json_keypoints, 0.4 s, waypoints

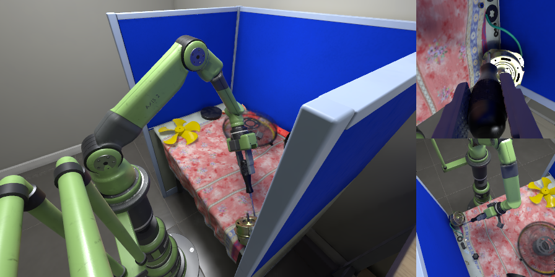R 385 -161 141, -21 -67 -71, 15 -74 65, 31. Camera 47 -410 646, 42 63 -65, 83 -56 0
{"arm": {"points": [409.5, -80.6, 227.0, 380.8, -142.1, 124.8, 388.3, -179.9, 158.2]}}

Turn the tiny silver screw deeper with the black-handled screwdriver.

{"arm": {"points": [408.4, -80.8, 225.4, 388.2, -158.8, 135.9, 380.5, -170.6, 150.1]}}
